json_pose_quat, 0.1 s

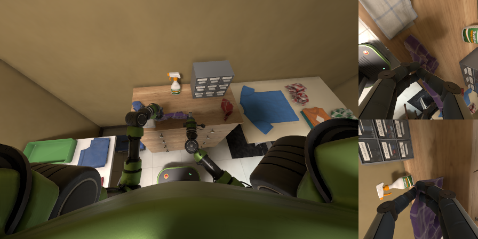R 477 -105 309, 83 -7 -55, -55 4 -83, 0, tips 0 -5 146, 12 3 148, -12 3 147. L 488 90 331, 30 -22 -93, 75 -55 37, 0, tips 0 5 145, 12 -5 147, -12 -3 146. Base. Camera 94 -5 1015, 46 -4 -89, -8 -100 0
{"right": {"position": [0.477, -0.105, 0.309], "rotation": [0.319, -0.596, 0.649, -0.349], "gripper": 0.000, "thumb": [0.000, -0.005, 0.146], "index": [0.012, 0.003, 0.148], "middle": [-0.012, 0.003, 0.147]}, "left": {"position": [0.488, 0.090, 0.331], "rotation": [0.166, 0.878, 0.442, 0.085], "gripper": 0.000, "thumb": [0.000, 0.005, 0.145], "index": [0.012, -0.005, 0.147], "middle": [-0.012, -0.003, 0.146]}, "base": [0.000, 0.000, 0.000]}

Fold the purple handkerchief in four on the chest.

{"right": {"position": [0.500, -0.105, 0.355], "rotation": [0.299, -0.603, 0.665, -0.325], "thumb": [0.000, 0.007, 0.141], "index": [0.012, -0.008, 0.143], "middle": [-0.012, -0.007, 0.142]}, "left": {"position": [0.508, 0.093, 0.366], "rotation": [0.195, 0.871, 0.439, 0.101], "thumb": [0.000, -0.015, 0.134], "index": [0.012, 0.012, 0.138], "middle": [-0.012, 0.013, 0.138]}}
